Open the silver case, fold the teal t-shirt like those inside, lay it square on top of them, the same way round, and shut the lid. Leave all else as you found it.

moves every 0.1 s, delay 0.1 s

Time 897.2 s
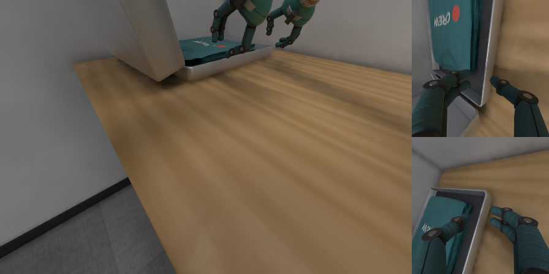C542 R559523409489567574577552464034t500474645i512525646m488525647e586491294 L511523365461577551555564446034t500526646i512475646m488475647e473462297 E500542

R498504504 L499503501
R499504503 L499504501
R498503503 L499504501
R498504504 L499504501
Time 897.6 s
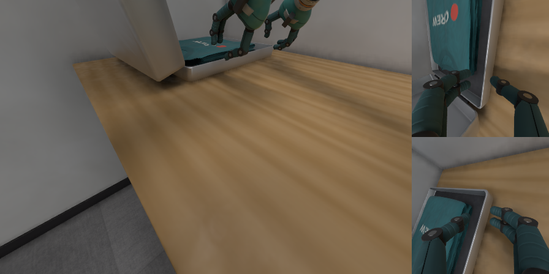C542 R558525411489567574577552464034t500474645i512525646m488525647e584491295 L511525366461577551555564446034t500526646i512475646m488475647e473463297 E500542

R498504504 L499504501501499500500
R499504503 L499504501
hold
hold
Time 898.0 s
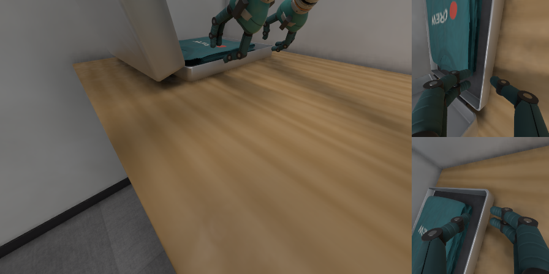C542 R557526412489567574577552464034t500474645i512525646m488525647e582490296 L511526366460576551556564447034t500526646i512475646m488475647e473464297 E500542

hold
hold
hold
L500500499
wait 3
R500502501 L500502500
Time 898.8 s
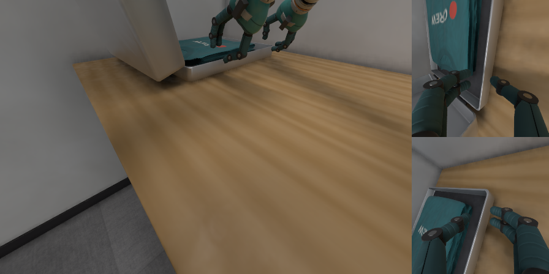C542 R557526412489567574577552464034t500474645i512525646m488525647e582490296 L511526366460576551556564447034t500526646i512475646m488475647e473464297 E500542

R499504501 L500504501
R498505501 L500506501
R499506501 L500505501
R500506501 L500505500
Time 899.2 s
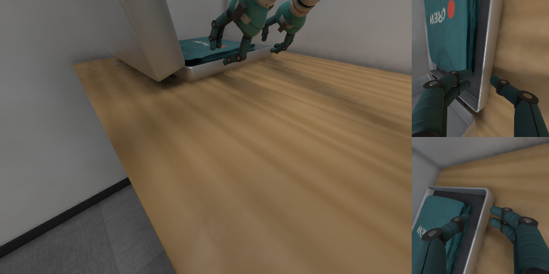C542 R557528412489567574577552464034t500474645i512525646m488525647e580491296 L511528366460576551556564447034t500526646i512475646m488475647e473465296 E500542

R499505501 L500506501499501501500
R499505501 L499506501
R499506501 L499505501500500500500
R499506501 L499505501
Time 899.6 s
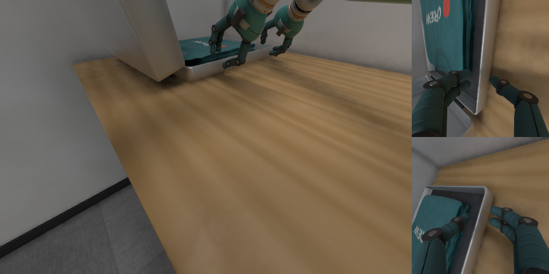C542 R557531413489567574577552464034t500474645i512525646m488525647e579491297 L510530367460576551555564446034t500526646i512475646m488475647e474467296 E500542

R498505501 L500506500
R499505502500499500500 L500506500
R500506501 L500505501
R499505501 L499505501
